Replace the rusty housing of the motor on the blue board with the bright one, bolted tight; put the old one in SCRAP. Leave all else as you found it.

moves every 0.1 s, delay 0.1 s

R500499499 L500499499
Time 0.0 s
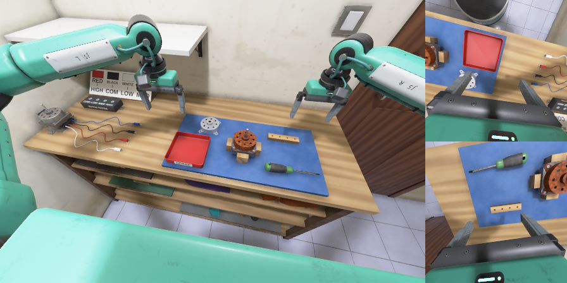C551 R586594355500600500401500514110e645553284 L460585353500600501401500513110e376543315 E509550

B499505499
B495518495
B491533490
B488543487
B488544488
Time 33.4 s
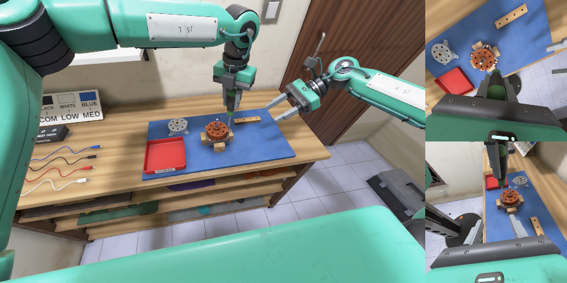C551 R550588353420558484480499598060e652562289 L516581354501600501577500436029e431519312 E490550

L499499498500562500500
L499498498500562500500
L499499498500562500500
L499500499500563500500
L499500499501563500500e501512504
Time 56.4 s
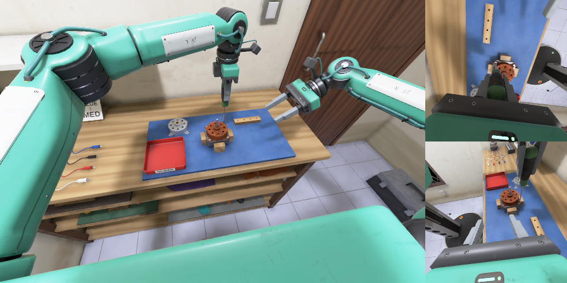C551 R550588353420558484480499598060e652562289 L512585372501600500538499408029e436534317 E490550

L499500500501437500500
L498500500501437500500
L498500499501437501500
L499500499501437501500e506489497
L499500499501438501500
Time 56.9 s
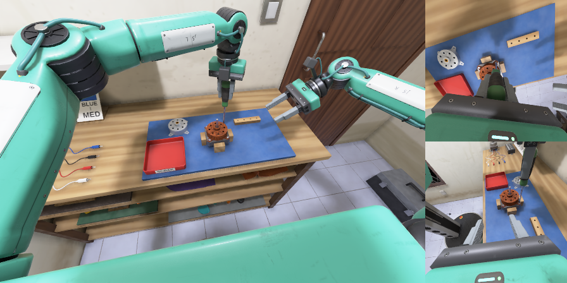C551 R550588353420558484480499598060e652562289 L512585372501600500600499495029e437529316 E490550

L499500499501438501500
L498500500501437501500
L498500500501437501500
L498499500501438501500
L499499499501438501500
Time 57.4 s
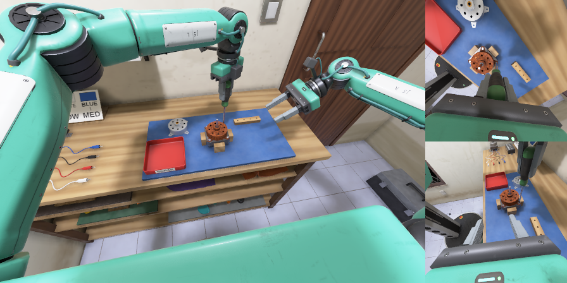C551 R550588353420558484480499598060e652562289 L512585372500600500548500588029e438524315 E490550

L499498499501441501500
L499492499501462501500
L498485499501489501500
L499487499501522500500
L499494498500548500500
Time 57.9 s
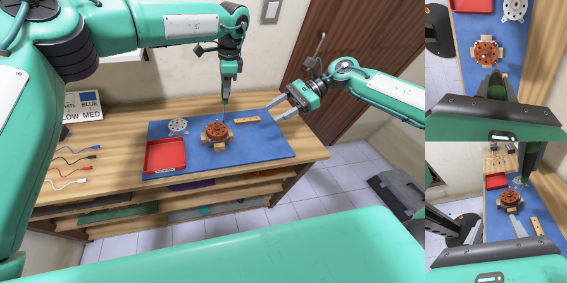C551 R550588353420558484480499598060e652562289 L512581372499600500507500600029e439520313 E490550

L499499499499560500500
L500499499499562500500
L500499498500563500500
L499499498501563500500
L499499498500562499500
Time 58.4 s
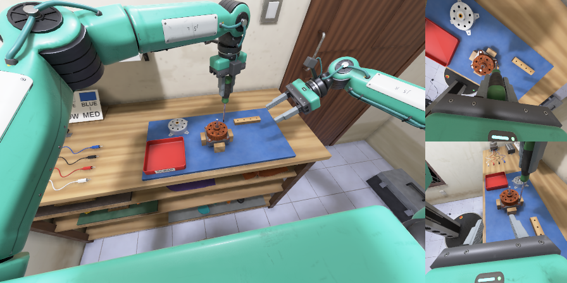C551 R550588353420558484480499598060e652562289 L512581372499600501592501538029e438526315 E490550

L499499499500562499500
L499500499500562500500e501507502
L499499498500562500500
L499498498500563500500
L499499498500563500500
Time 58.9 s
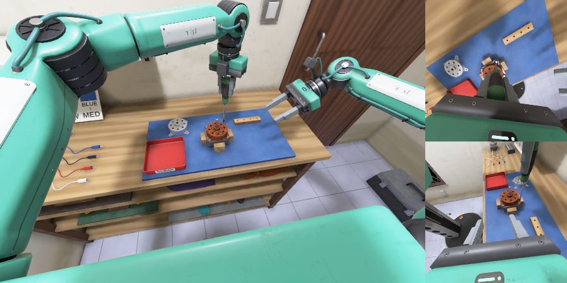C551 R550588353420558484480499598060e652562289 L512581372500600500575500434029e436530316 E490550

L499499499500562500500
L499499499500562500500
L499499498500562500500
L499499498499563500500
L499499498499563500500
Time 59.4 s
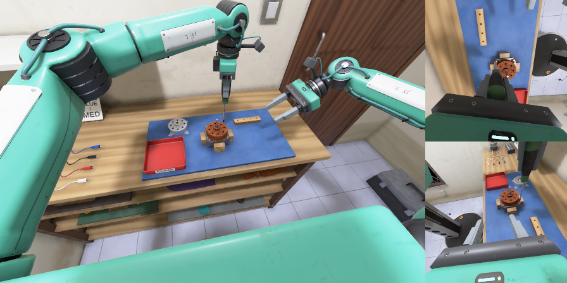C551 R550588353420558484480499598060e652562289 L512581372500600500473500404029e436534317 E490550

L500499499500563500500
L500499498500562499500
L499499498500558500500
L498499498500538500500
hold
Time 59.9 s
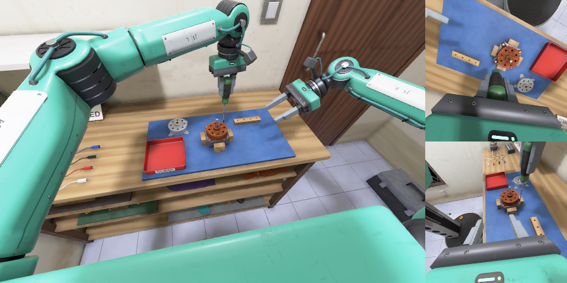C551 R550588353420558484480499598060e652562289 L512581372500600499405499469029e436537318 E490550

hold
L499498499500500500500
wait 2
L500504498500519500500
L500508498501535499500
L500509498501528499500
